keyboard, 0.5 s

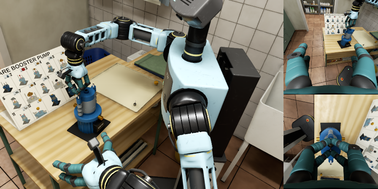R -225 616 787, 0 100 1, -87 0 49, 0, tips 19 -5 130, 19 8 130, -19 5 130, -19 -7 130. L -104 487 355, -56 43 71, 76 -8 65, 112, tips 19 66 131, 19 -66 131, -19 -66 131, -19 66 131. Base. Camera 1670, 5 62 78, 100 -8 0

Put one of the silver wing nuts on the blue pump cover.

R> f13 s1
